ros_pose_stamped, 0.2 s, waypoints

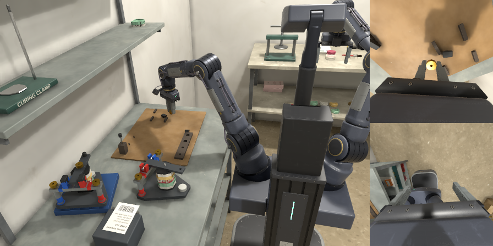R 419 -152 311, 0 0 -100, 0 -100 0, 110. L 289 599 61, 0 0 -100, 57 82 0, 25. Base. Camera -953 124 799, 81 26 -53, 27 -96 -7
right_pose: {position: {x: 0.4187, y: -0.1521, z: 0.3110}, orientation: {x: 1.000, y: 0.000, z: -0.001, w: 0.001}}
right_gripper: {position: 0.1100}
left_pose: {position: {x: 0.2885, y: 0.5986, z: 0.0609}, orientation: {x: 0.298, y: 0.955, z: 0.001, w: 0.001}}
left_gripper: {position: 0.0254}
base: {forward: 0.0000, left: 0.0000, turn_left: 0.000}

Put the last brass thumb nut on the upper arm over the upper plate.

right_pose: {position: {x: 0.4185, y: -0.1522, z: 0.3111}, orientation: {x: 1.000, y: 0.000, z: 0.000, w: 0.000}}
left_pose: {position: {x: 0.2516, y: 0.5882, z: 0.0826}, orientation: {x: 0.234, y: 0.972, z: 0.000, w: 0.000}}
left_gripper: {position: 0.0195}
